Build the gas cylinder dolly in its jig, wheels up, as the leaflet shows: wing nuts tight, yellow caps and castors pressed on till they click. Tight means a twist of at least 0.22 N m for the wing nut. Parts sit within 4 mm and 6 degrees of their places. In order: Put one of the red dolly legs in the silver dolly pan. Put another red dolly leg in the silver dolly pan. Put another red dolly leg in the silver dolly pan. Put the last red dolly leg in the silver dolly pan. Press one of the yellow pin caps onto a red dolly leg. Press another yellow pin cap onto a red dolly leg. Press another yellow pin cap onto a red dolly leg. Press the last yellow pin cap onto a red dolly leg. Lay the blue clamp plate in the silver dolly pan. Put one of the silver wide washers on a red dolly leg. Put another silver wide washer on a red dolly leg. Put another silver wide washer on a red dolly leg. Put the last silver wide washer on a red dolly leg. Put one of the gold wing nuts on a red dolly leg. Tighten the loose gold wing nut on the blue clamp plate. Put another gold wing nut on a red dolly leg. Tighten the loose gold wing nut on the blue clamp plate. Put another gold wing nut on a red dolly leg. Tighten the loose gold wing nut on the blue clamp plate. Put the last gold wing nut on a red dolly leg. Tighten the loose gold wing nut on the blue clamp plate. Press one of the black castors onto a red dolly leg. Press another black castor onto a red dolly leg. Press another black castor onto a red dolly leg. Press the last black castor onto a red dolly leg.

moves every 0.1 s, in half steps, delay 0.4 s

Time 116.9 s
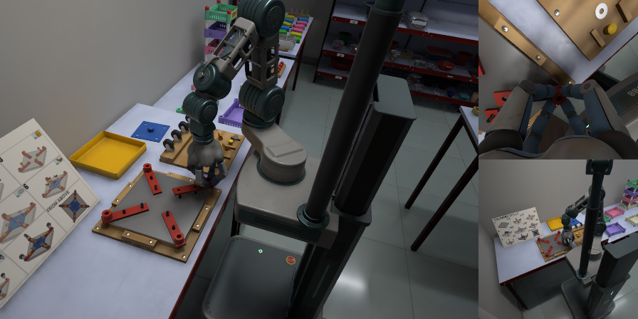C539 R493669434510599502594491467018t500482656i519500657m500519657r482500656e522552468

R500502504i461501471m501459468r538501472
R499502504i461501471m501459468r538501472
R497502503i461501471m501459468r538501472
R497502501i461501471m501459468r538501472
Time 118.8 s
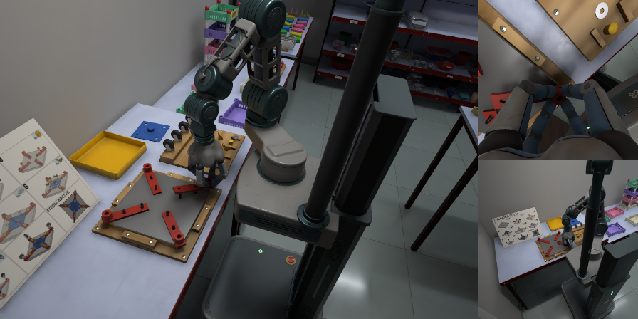C539 R493669434509600501594492467018t500482656i520500657m500519657r482500656e523552468

Ri460502470m501459468r538502473
Ri460502470m501459467r538502472
R496504499501500498500i460502470m501459467r538502472
Ri460502470m501459467r538502473
R497504497i460502470m501459468r537502473
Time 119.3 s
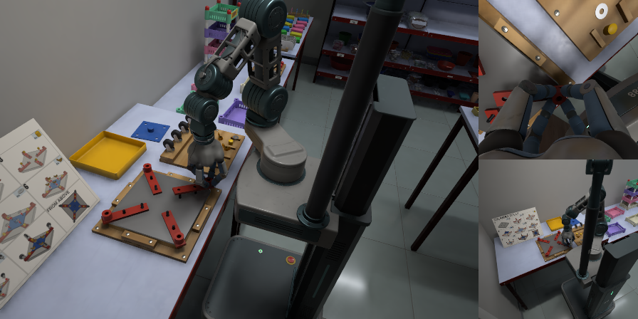C539 R493669434509600502594492467018t500482656i519500657m500519657r482500656e523552468

R500504496i460502469m501459467r537502472
R501504496i460502470m502459467r537502473
R503504497i460502470m502459467r537502473
R504504500i460502470m502459467r537502473
R504504501i460502470m502459467r537502473
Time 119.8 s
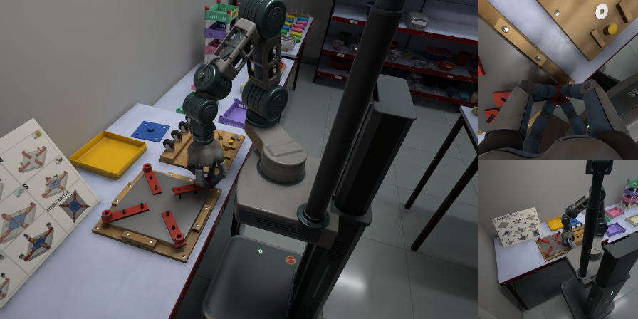C539 R493669434510599502594491467018t500482656i519500657m500519657r482500656e523552468

R502504505i460502470m502459467r537502473
R500504504i460502470m502459467r537502473
R499504504i460502469m502459467r538502473
R497504503i460502470m502458467r537502473
